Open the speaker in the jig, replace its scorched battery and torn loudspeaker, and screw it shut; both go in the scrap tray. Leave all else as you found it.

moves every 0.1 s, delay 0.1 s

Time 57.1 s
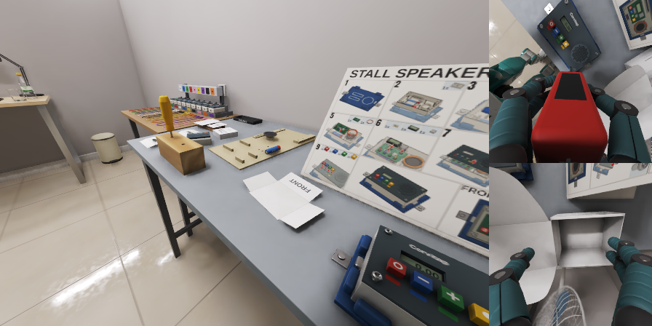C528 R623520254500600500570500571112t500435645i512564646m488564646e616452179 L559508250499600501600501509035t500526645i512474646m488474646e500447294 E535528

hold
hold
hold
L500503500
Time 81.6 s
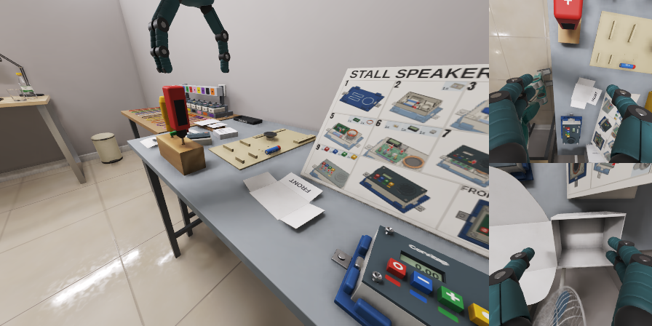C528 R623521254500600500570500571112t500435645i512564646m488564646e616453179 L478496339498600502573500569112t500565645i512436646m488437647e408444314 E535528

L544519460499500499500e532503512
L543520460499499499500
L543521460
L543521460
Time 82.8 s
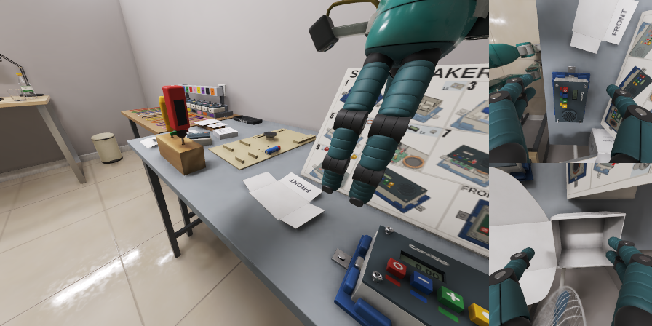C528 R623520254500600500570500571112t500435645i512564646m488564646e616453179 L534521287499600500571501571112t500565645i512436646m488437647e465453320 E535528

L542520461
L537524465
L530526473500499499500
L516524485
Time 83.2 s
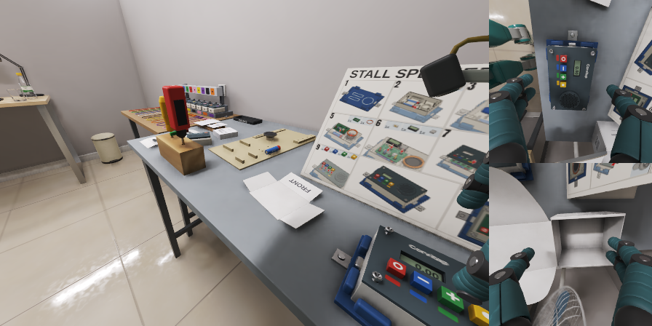C528 R623520254500600500570500571112t500435645i512564646m488564646e616453179 L551531272499600500571501571112t500565645i512436646m488437647e486459310 E535528

L505520495
L500512500
hold
hold
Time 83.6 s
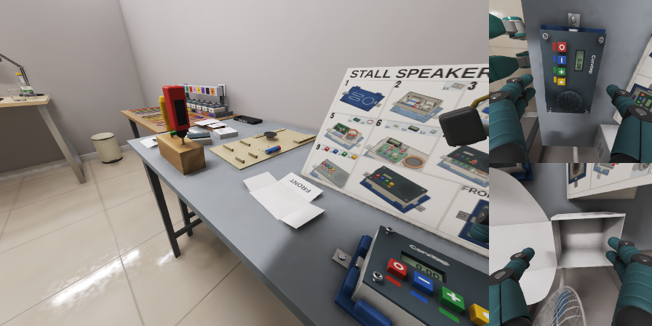C528 R623520254500600500570500571112t500435645i512564646m488564646e616453179 L554538269500600500570500571112t500565645i512436646m488437647e491465306 E535528

hold
L500506500500500501500
L500513500
L500517500
L500518500
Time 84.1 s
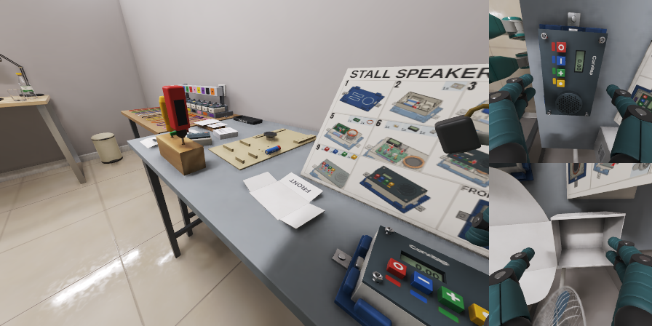C528 R623520254500600500570500571112t500435645i512564646m488564646e616453179 L554541269499600500570501571112t500565645i512436646m488437647e492466306 E535528

L500517500
L500514500
L500508500
hold
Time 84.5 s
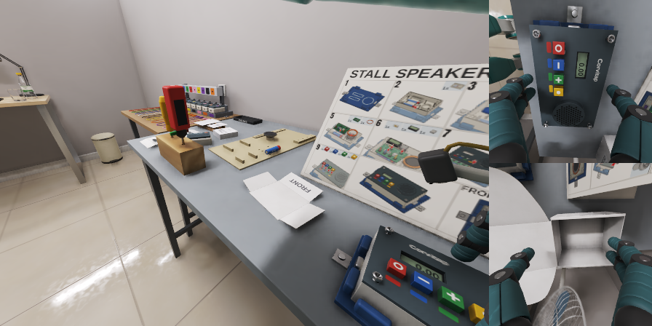C528 R623520254500600500570500571112t500435645i512564646m488564646e616453179 L554547269499600500570501571112t500565645i512436646m488437647e492470306 E535528

hold
Lt500495500i500505500m500503499
L500499500500500501500t500494500m500504499
Li500506500m500504500
L501500500t500497500i500506500m500505500
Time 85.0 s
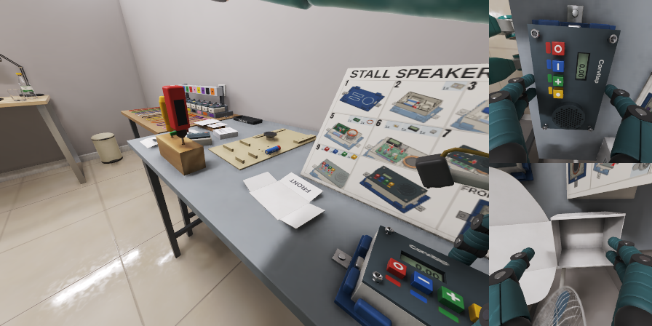C528 R623520254500600500570500571112t500435645i512564646m488564646e616453179 L554548269498600500570501571103t500561645i512440646m488440646e493471305 E535528

Lt500501500i500501500m500506500
Lt500496501i500506501m500506501
Lt500478502i500519502m500517502
Lt500461498i500531500m500529500
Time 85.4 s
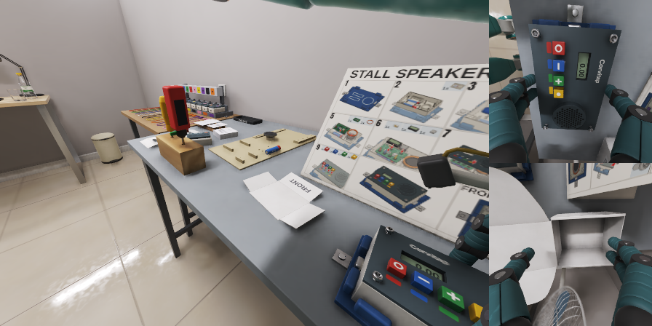C528 R623520254500600500570500571112t500435645i512564646m488564646e616453179 L554548269498600500570501571101t500560645i512442646m488442646e493471305 E535528

Lt500456496i500535499m500534499
Lt500455494i500537497m500536498
hold
hold
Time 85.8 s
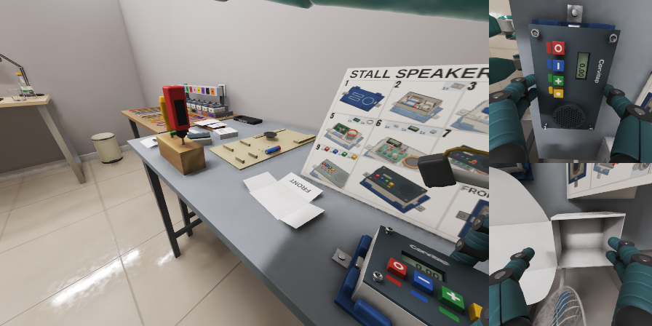C528 R623520254500600500570500571112t500435645i512564646m488564646e616453179 L554548269498600500570501571097t500558646i512444647m488443647e493470305 E535528

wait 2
L500499500
L500497500
L500494500
L500493500
L500495500
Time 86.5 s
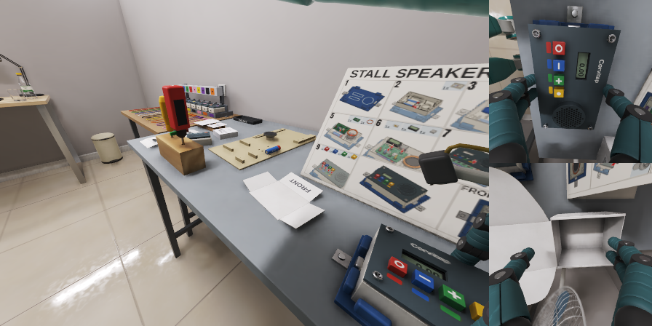C528 R623520254500600500570500571112t500435645i512564646m488564646e616453179 L554547269498600500570501571097t500558646i512444647m488443647e493470305 E535528

hold
L500499500
hold
L500498500
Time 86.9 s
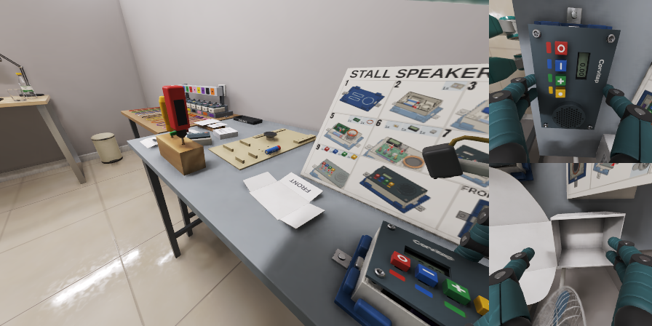C528 R623520254500600500570500571112t500435645i512564646m488564646e616453179 L554546269498600500570501571097t500558646i512444647m488443647e493469305 E535528

L500492500
L499484499
L496478498
L492478497
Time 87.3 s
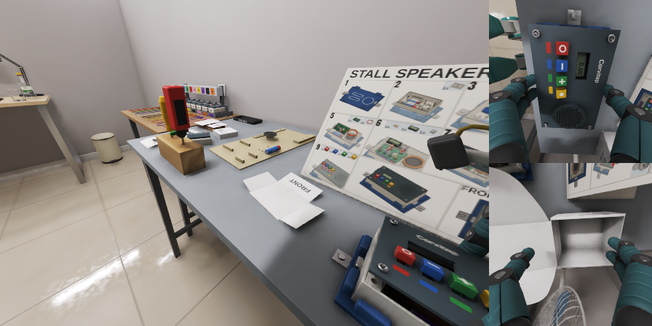C528 R623520254500600500570500571112t500435645i512564646m488564646e616453179 L554542269498600500570501571097t500558646i512444647m488443647e492467306 E535528

L481486495
L473495493
L475499492
L482500494
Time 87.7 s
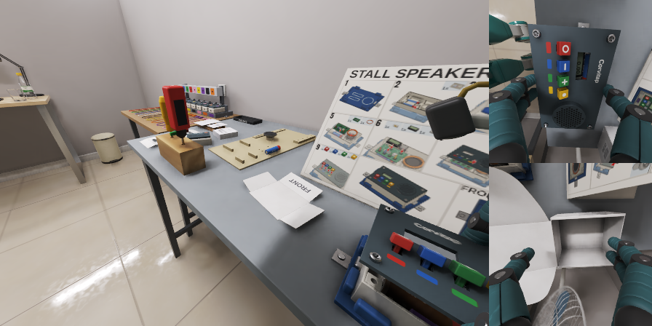C528 R623520254500600500570500571112t500435645i512564646m488564646e616453179 L547536267499600500570501571097t500558646i512444647m488443647e488463309 E535528

L490500497
hold
hold
hold
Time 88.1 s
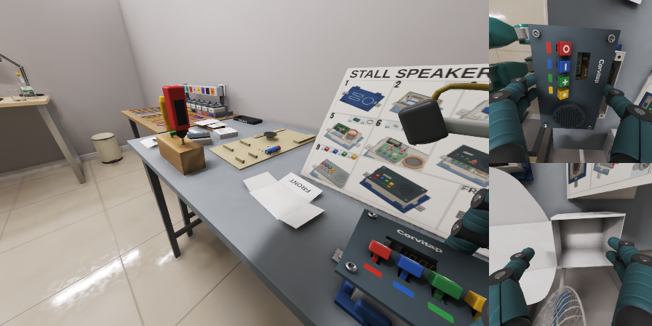C528 R623520254500600500570500571112t500435645i512564646m488564646e616453179 L542536265499600500570501571097t500558646i512444647m488443647e486462311 E535528

hold
R498491500 L500491500
R493483501 L499483501
R475484503 L492479505
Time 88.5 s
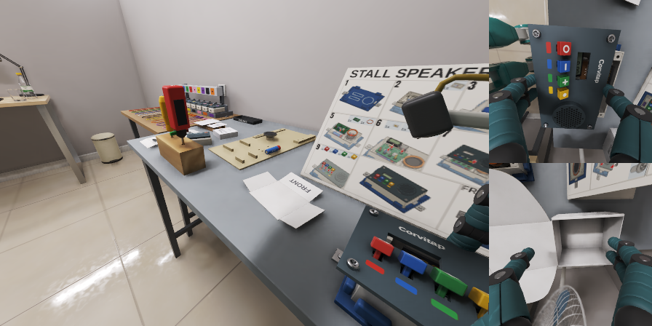C528 R622518254500600500570500571112t500435645i512564646m488564646e616452179 L542534265498600500570501571097t500558646i512444647m488443647e485462311 E535528

R457493505 L483482511
R444498506 L472488520
R439499507 L464495526
R437499508 L460499528e456494519
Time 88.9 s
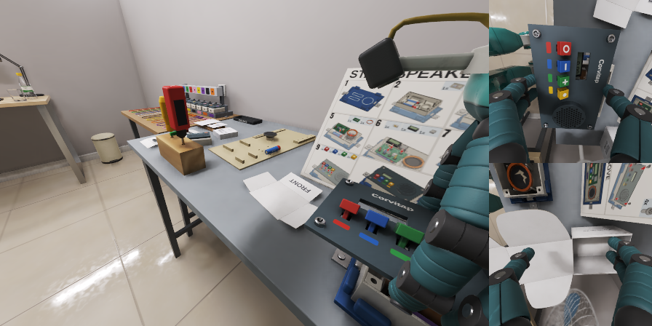C528 R603515256500600501570499571112t500435645i512564646m488564646e615450181 L533528272499600500570501571097t500558646i512444647m488443647e478457315 E535528

R437500507e496495526 L460500528e454494516
R437501507499500501500e494495531 L460500529e452496513
R437500507e491496536 L460499529e450497510
R437500507e489497539 L460500528e450497506
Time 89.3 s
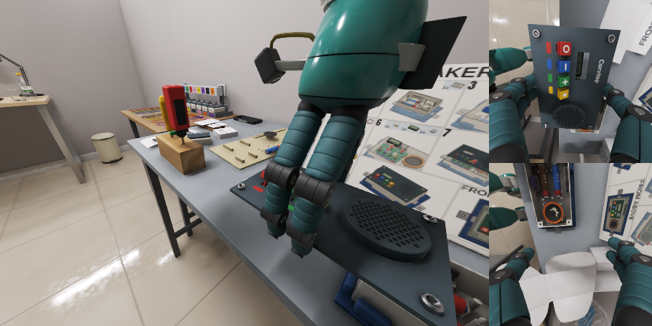C528 R576514259500600500570500571112t500435645i512564646m488564646e614448192 L516527284499600500570501571097t500558646i512444647m488443647e457455322 E535528

R437500507 L461500528e449496502
R437500507 L460500528
R440503507 L460500528
R454523505 L460500528
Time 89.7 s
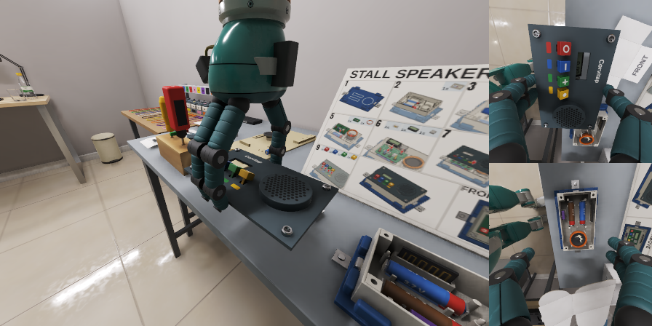C528 R549515261500600500570500571112t500435645i512564646m488564646e607447210 L498528296499600499570501571097t500558646i512444647m488443647e435454323 E535528

R472543503500500500500 L462499528
R488552501 L465499526
R497550500 L469499523
R501539500e500521505 L476499517
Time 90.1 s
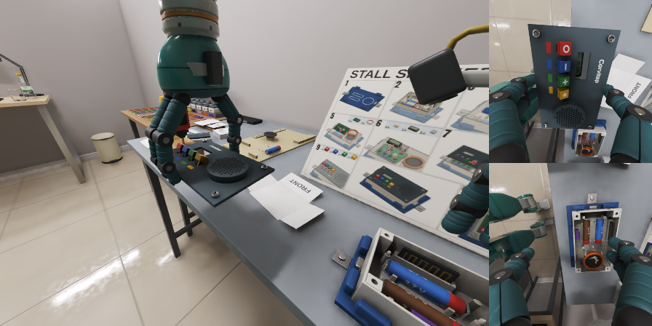C528 R538532262500600500570500571112t500435645i512564646m488564646e601455224 L482528307499600499570502571097t500558646i512444647m488443647e413453319 E535528

R501527500 L483500512
R501513500 L491500506
L497499502501500500500
hold
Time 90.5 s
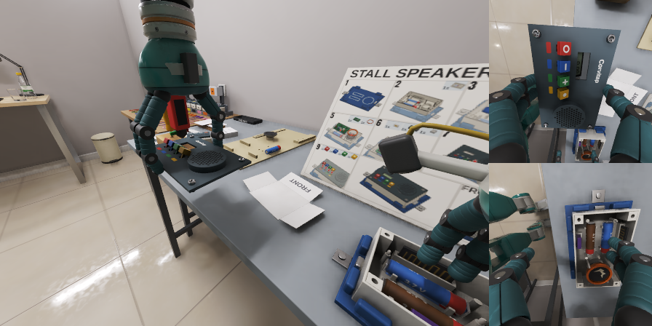C528 R538542262500600500570500571112t500435645i512564646m488564646e601462225 L476528311499600499570502571097t500558646i512444647m488443647e405452315 E535528

L501500500
hold
hold
hold
L500500499
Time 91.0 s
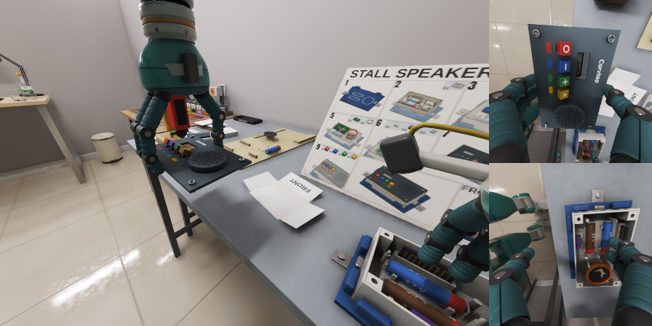C528 R538542262500600500570500571112t500435645i512564646m488564646e601462225 L476528311498600500570501571097t500558646i512444647m488443647e405452315 E535528

R499500499
L500500500
R500500500
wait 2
R499503497500499500500
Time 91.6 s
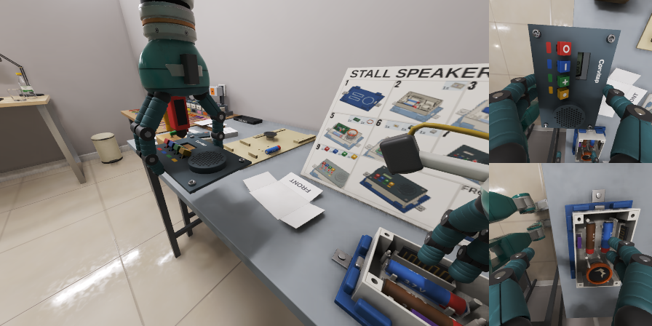C528 R538542262500600500570500571112t500435645i512564646m488564646e601462225 L476528311498600500570501571097t500558646i512444647m488443647e405452315 E535528

R498507495
R498512496
R500515498
R501518499
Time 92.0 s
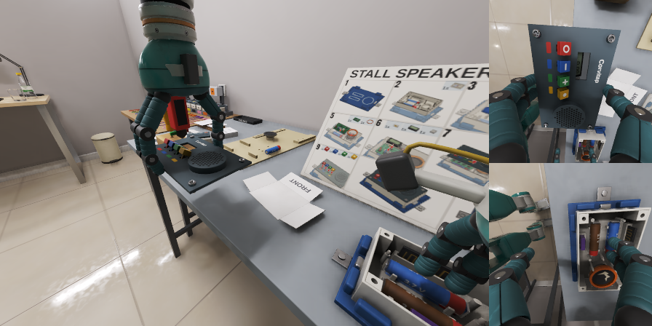C528 R538545261500600500569500572112t500435645i512564646m488564646e601464225 L476528311498600500570501571097t500558646i512444647m488443647e405452315 E535528

R501520500
R500518500
R500514500
R500510500
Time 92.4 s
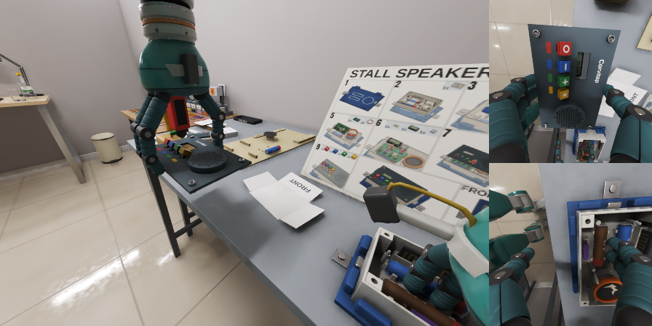C528 R538553261500600500569500572112t500435645i512564646m488564646e601469226 L476528311498600500570501571097t500558646i512444647m488443647e405452315 E535528

R499506499500500499500
R497503498
R496502496
R495501495
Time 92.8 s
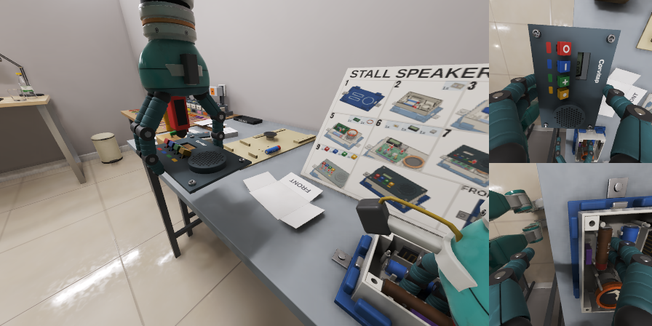C528 R537555260501600500570499572114t500435645i512566646m488565646e600471227 L476528311499600500570501571097t500558646i512444647m488443647e405452315 E535528

R496501495i500498501m500498501
R496500496i500496501m500496501
R497500497i500494502m500494502
Ri500493502m500493502
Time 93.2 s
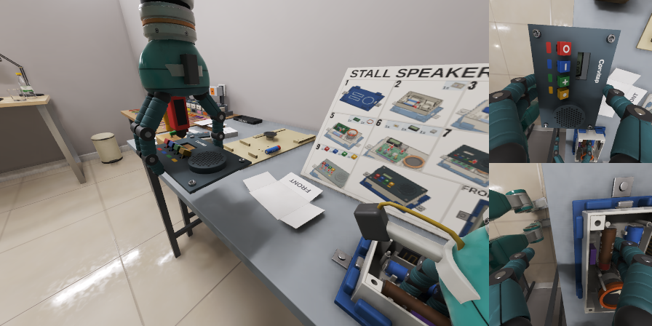C528 R536555259501600500570499572117t500435645i512569645m488569645e600471227 L476528311498600500570501571097t500558646i512444647m488443647e405452315 E535528

Ri500492502m500491502
Ri500491502
Ri500490502m500490502
Ri500489502m500489502
Ri500489503m500488503
R497498497i500488503m500488503
R497497497i500488503m500488503
R496496497i500488503m500487503
R496494496i500488502
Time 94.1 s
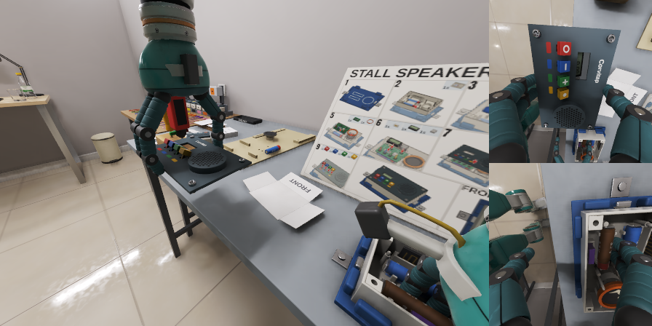C528 R537555259501600500570499572114t500435645i512566646m488567646e600471227 L476528311498600500570501571097t500558646i512444647m488443647e405452315 E535528

R496494496i500487502
R496494496m500487502
R496495496m500487502
R496496496i500487502m500487502
